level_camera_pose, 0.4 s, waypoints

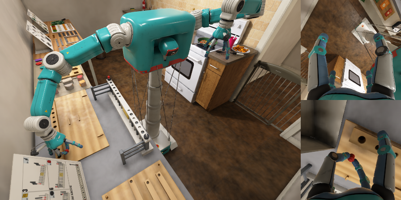R -422 699 340, 22 97 -7, -14 10 98, 11, tips 0 -12 122, 80 0 120, 0 12 122, -80 0 120. L 361 318 721, 0 100 0, -84 0 -54, 126, tips 0 73 123, 73 0 123, 0 -73 123, -73 0 123. Base. Camera 764, 2 69 72, 100 -3 0
R395675335522597493486510598011t500500500i500500500m500500500r500500500 L590579430500600500416500446126t500500500i500500500m500500500r500500500 B500500500

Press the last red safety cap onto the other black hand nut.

R414662346520598508476497597000t500508496i496500502m500488494r503500502 L590579430500600500416500445126
